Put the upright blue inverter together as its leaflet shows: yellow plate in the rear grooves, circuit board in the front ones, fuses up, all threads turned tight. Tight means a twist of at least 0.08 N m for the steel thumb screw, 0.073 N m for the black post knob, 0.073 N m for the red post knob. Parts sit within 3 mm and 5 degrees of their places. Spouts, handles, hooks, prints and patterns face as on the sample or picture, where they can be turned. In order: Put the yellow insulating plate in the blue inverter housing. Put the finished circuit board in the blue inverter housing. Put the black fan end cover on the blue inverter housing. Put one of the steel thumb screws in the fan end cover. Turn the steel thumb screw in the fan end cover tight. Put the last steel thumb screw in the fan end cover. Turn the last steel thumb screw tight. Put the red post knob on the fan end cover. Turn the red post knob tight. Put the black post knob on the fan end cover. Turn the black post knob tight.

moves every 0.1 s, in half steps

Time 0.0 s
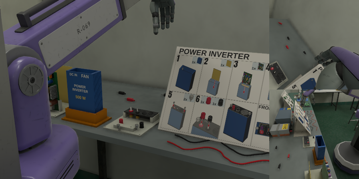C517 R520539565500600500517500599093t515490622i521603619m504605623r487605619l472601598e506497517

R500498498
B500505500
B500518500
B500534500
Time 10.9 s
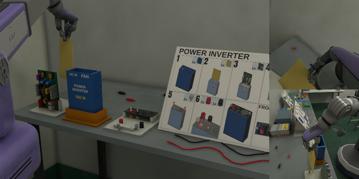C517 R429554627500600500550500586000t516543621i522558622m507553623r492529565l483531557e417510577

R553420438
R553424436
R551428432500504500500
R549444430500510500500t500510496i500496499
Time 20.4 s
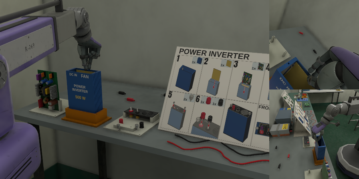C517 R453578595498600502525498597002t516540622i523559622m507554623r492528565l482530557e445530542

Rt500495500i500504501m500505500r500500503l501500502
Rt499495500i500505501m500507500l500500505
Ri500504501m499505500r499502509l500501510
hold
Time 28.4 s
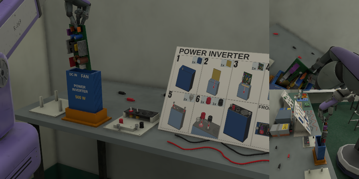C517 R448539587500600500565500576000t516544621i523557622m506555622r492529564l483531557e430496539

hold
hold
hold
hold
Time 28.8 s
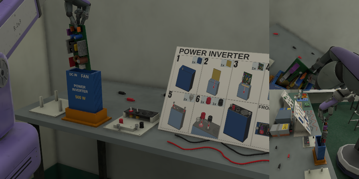C517 R447539587500600500565500576000t516544621i523557622m506555622r492529564l483531557e430496540

hold
R506498502502496502500
R508500505504492504500
R508500503504492504500
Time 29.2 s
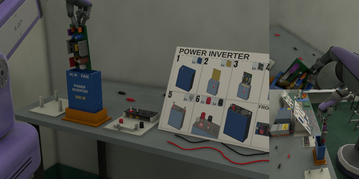C517 R448539588499600501562500578000t516544621i523557622m506555622r492529564l483531557e432497539

hold
hold
hold
Rt500520489i499493498m499490495
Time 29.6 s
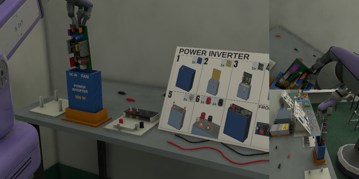C517 R448539588498600502561500579000t516544621i523557622m506555622r492529564l483531557e433497539

hold
hold
hold
hold
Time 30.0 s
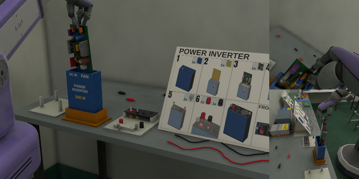C517 R449539588498600502561500579000t515544621i523557622m504555622r492529564l483531557e433497539

hold
hold
R500500498
R500504496500500502500
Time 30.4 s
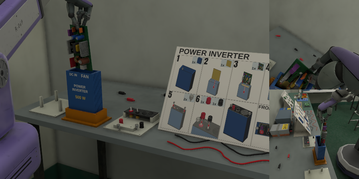C517 R448540588498600502561500579000t515544621i523557622m504555622r492529564l483531557e433497539

R500506496
R502506498500496502500
R504504500500490500500
R506500502502484500500
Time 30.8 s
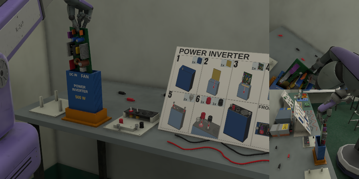C517 R449542588497600501558500582000t515544621i523557622m504555622r492529564l483531557e434499539

R508498503502478500500t500520489i499492497m501490495
R508496505500474500500
R508496505500472500500
R508498503500478502500
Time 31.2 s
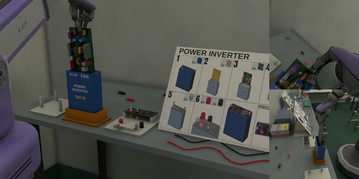C517 R450542590497600501542500591000t515544621i524557621m507555622r492529564l483531557e438499539

R506502502500486502500
R502506500
R502508498
R502496498
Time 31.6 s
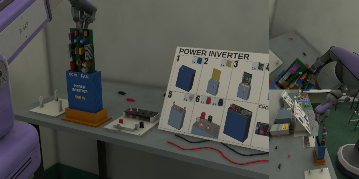C517 R451543590497600501539500592000t515545620i524557622m507555622r492529564l483531557e441500539

R500494498t499519490
hold
R500496496
hold
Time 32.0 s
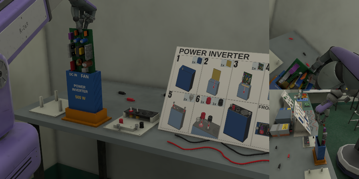C517 R450543590497600501539500592000t515544621i524557621m507555622r492529564l483531557e440500539

hold
hold
R502494496
R502492498
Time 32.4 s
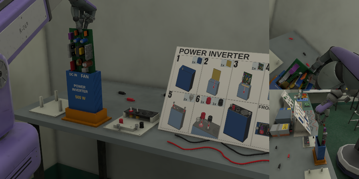C517 R450543590497600501539500592000t515544621i524557621m507555622r492529564l483531557e440500539

R502492498
hold
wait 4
R502496500500502500500
R502498502500504500500
